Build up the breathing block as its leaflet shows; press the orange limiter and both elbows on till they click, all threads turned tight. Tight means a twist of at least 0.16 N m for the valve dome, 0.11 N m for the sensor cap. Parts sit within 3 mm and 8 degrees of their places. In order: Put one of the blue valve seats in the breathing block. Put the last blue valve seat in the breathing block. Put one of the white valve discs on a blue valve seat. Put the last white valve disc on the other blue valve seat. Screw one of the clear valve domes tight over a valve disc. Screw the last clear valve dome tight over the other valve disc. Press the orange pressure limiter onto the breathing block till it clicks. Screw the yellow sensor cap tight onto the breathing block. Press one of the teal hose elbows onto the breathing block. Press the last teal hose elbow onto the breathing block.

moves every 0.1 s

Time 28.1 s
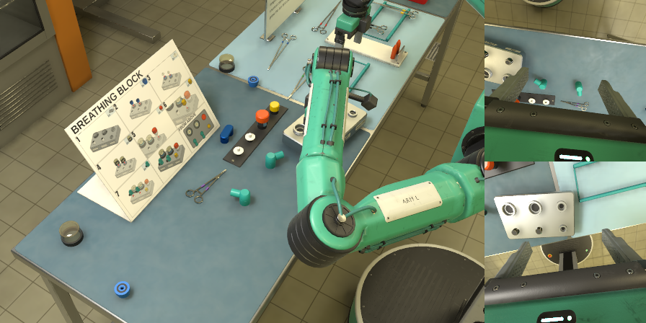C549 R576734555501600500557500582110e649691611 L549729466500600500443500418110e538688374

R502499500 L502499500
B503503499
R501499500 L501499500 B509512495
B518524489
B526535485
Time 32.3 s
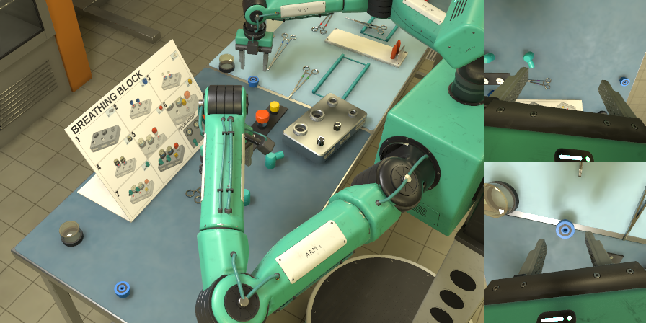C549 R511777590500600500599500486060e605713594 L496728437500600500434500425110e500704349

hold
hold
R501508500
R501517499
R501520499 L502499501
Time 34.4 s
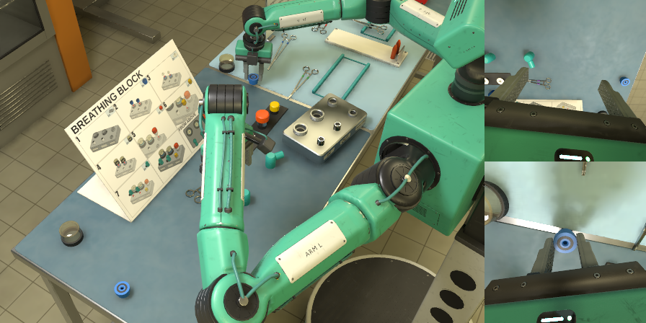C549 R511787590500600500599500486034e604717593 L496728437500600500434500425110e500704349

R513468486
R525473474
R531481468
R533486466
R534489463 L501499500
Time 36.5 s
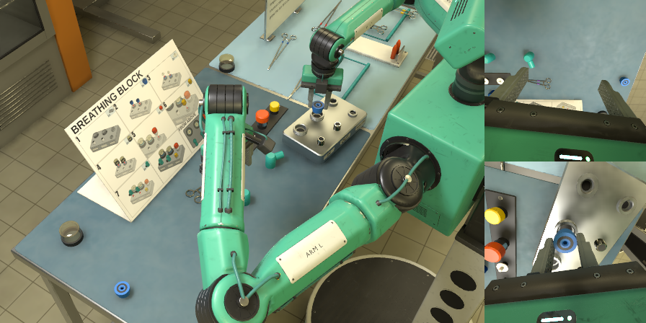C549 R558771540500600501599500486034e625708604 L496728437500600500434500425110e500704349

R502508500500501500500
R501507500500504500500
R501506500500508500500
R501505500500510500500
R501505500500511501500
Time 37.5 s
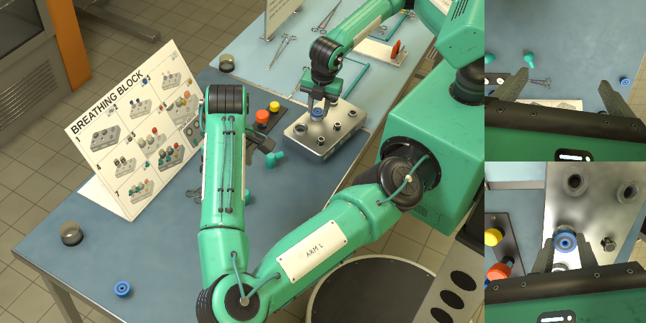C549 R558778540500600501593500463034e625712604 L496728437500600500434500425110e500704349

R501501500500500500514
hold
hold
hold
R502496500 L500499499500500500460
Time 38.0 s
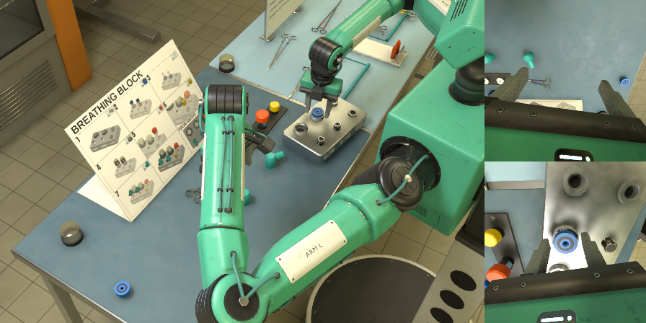C549 R558778540500600501593500462048e625712604 L496728437500600500434500425110e500704349

R502482500 L492502494500500500460
R504468501e504482501 L483507489500500500460
R515464507e518479505 L474516484500500500473
R529468515e535484509 L468524481
R540476521e548488510 L466527480
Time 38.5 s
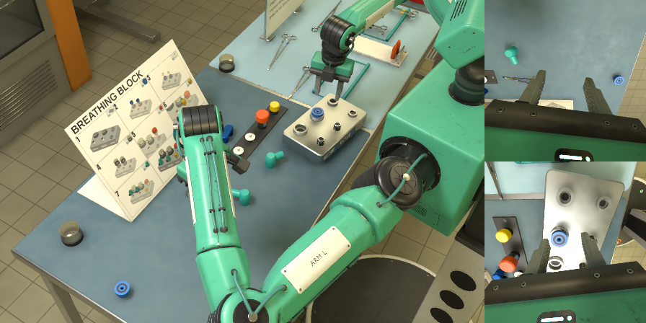C549 R566763544500600501593500463048e633704606 L483737429501600500434501425060e505708344

R546483524 L466528480
R548487525 L465529479
R547489524 L465529479
R548490525 L465530479
R548490525 L465530479
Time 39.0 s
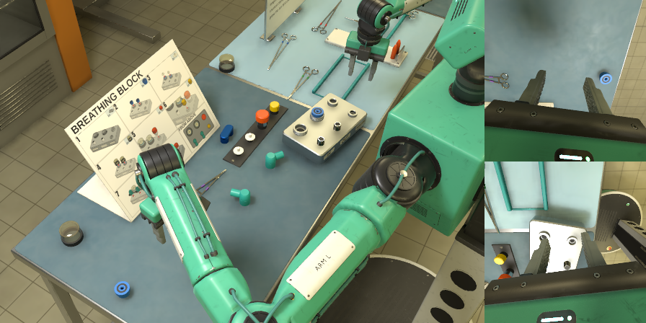C549 R591756558500600500593501462048e667703608 L463753418501600501434501425060e510712339

R549490526e567501487 L465529479
R549491526 L465529480499500501500
R549492525 L465530480
R548493525 L466530480
R549493525 L466530480
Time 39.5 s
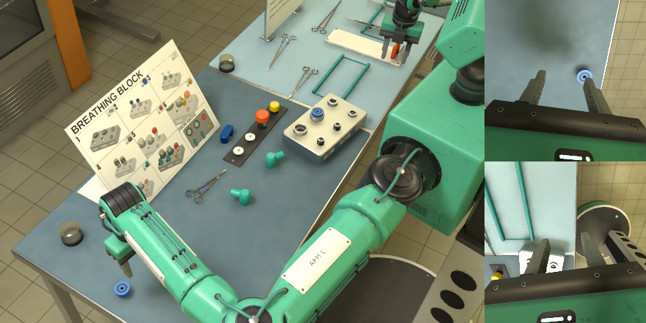C549 R617752572500600500593501463048e703706598 L444770407501600500434501425060e509712340

R549493526 L468529481
R549495526 L473524485
R548497526 L480518489
R548500525 L489509494
R547502524e533513461
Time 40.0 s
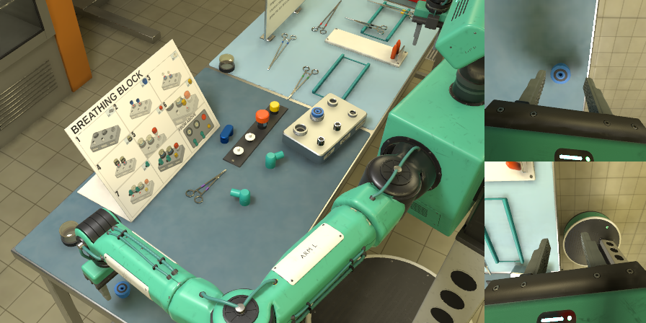C549 R642750586500600500593500463048e731713576 L433780401501600500434501425060e505712343

R540502521e524512469
R530502516e517508477
R517501509 L500500500
hold
hold
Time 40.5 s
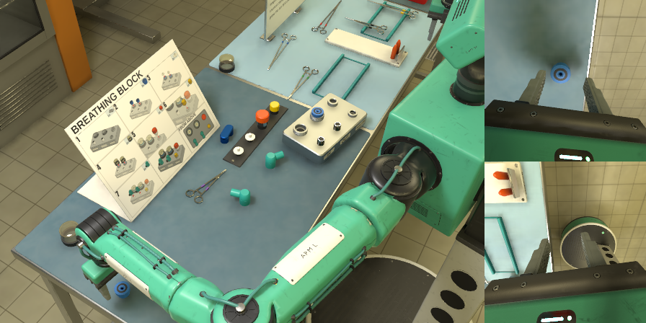C549 R652751592500600500593500463048e740716565 L433780401500600500434500425060e505711343

L501499500
L502500501
L502506504
L502513507
R501500500499500500500 L501514506
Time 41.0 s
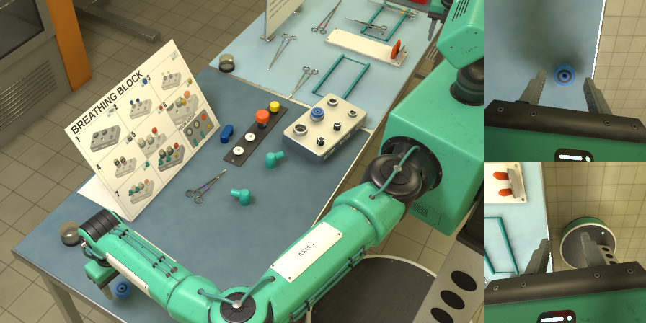C549 R652751592500600500593500463048e740716566 L433784403501600500434500425060e504711344

L501512502
L501509500
L502506499
L501503499
hold
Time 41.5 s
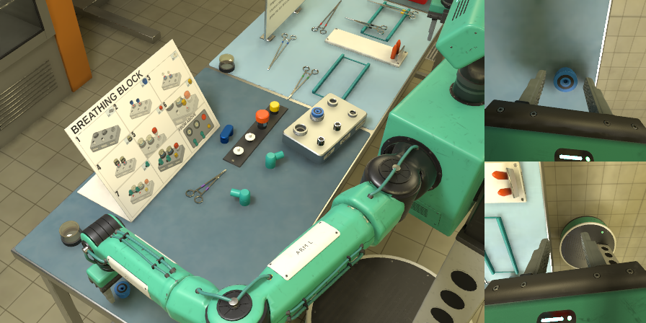C549 R652751592500600500593500463048e739716566 L433788404500600500434500425060e503712345

hold
hold
L501498500500500500460
L501498500500500500460
L501499500500500501460
L501499500500500501490
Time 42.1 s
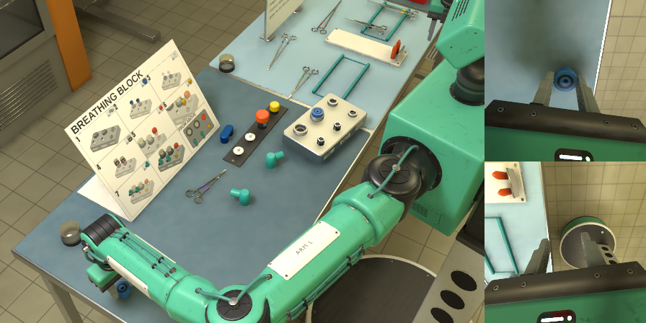C549 R652751592500600500593500463048e739716566 L433788404500600500434500425035e503712345

L502491501500500500490
L503475502500500500490
L512470512
L526477527
L535485537
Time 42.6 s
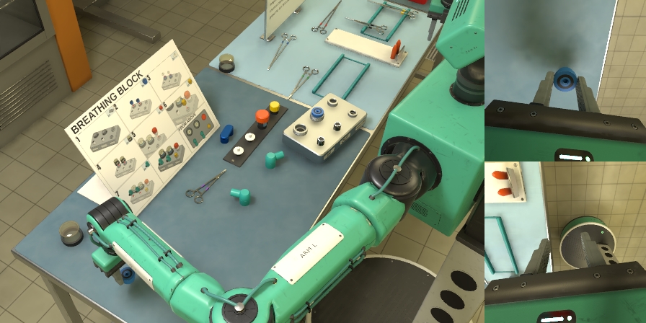C549 R652751592500600500593500463048e739716566 L439778410499600500434500425035e504711344

L538490540
L538492540
L538494540
L539494541
L539494541501500499500
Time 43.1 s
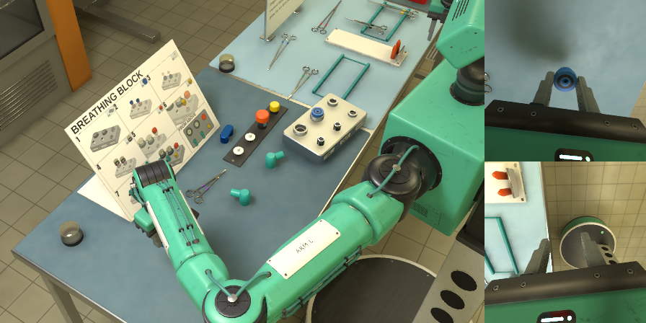C549 R652751592500600500593500463048e739716566 L459774432499600500434499425035e500711348

Re500499501 L539494540e484494520
L539495541e482492524
L538495541
L539495541
L539495540
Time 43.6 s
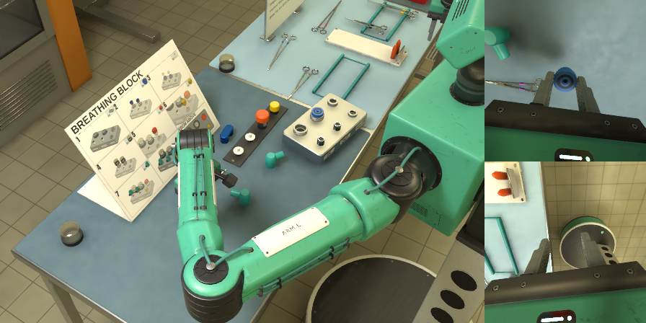C549 R652751592500600500593500463048e739716566 L480772454500600500434500425035e490708362

L539495540
L539496541e479494544
L538496541e481490549
Re499501501 L538496540e483492551
L539496540e485495553
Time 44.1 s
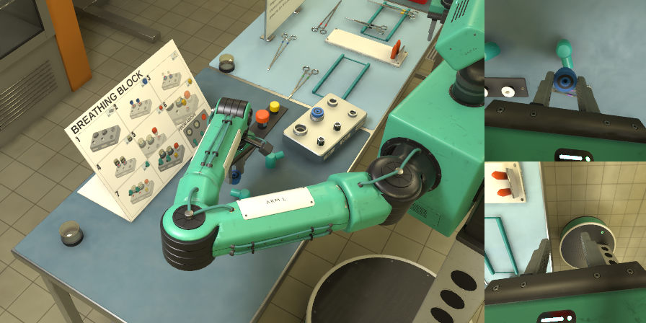C549 R652751592500600500593500463048e739717566 L498770474500600500434500425035e479704386

L539496540e488495557
L538497539e492497558
L538497540e495496558
L539498540e499497560
L539498540e503497560
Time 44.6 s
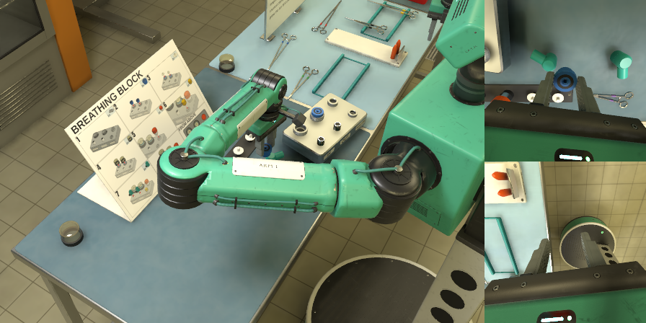C549 R653751592500600500593500463048e739717566 L521768498500600499434500425035e475702418

L538500540
L538500539
L538501538
L534502534
L527501528e515501540
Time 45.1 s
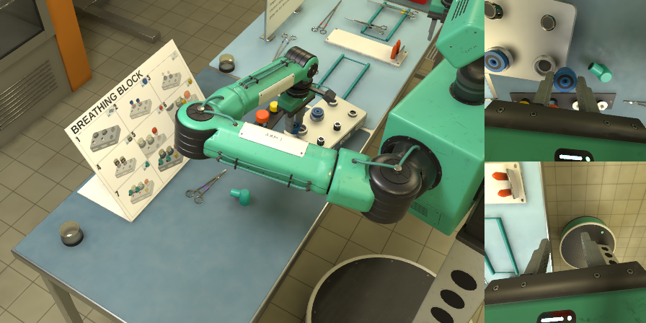C549 R653751592500600500593500463048e739717566 L541769520500600499434500425035e481703449

L518500518e511499526
L508500507
hold
R499498498 L499499498501500500500
hold
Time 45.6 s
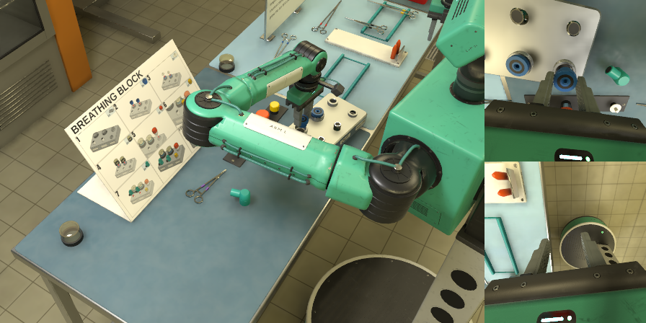C549 R652751592500600500593500463048e739717566 L546770525501600500434501425035e484702456

hold
hold
hold
L500499497
hold
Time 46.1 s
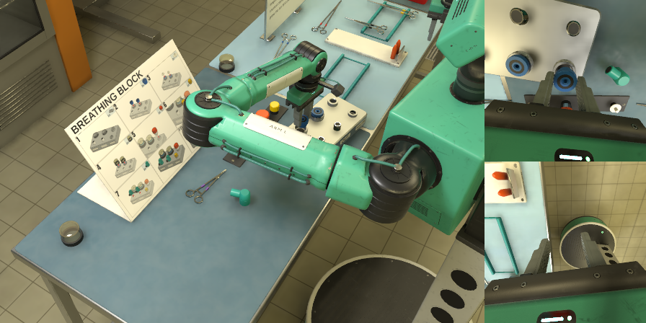C549 R652751592500600500593500463048e739717566 L546770525501600500434501425035e484702456

hold
hold
L499502500
L498506502
L499508501
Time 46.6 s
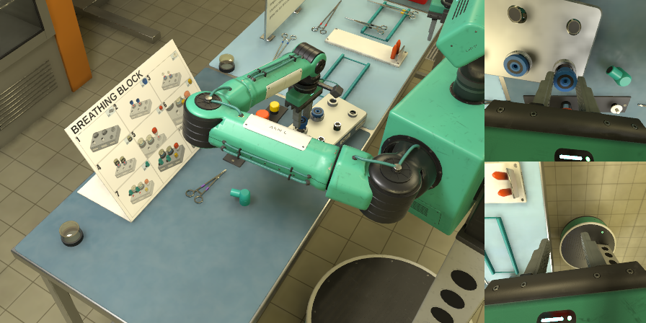C549 R652751592500600500593500463048e739717566 L546771525501600500434500425035e484703456

L500507500500501500500
L500506499500505500500
L500505498500508500500
L500505498500510500500
L500506498500511500500
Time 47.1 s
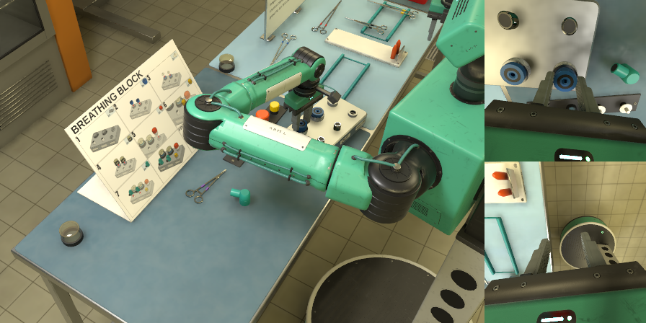C549 R652751592500600500593500463048e739717566 L546775525501600500425500434035e484705456

L500506498500511500500
L500505498500510500500
L500503498
hold
hold
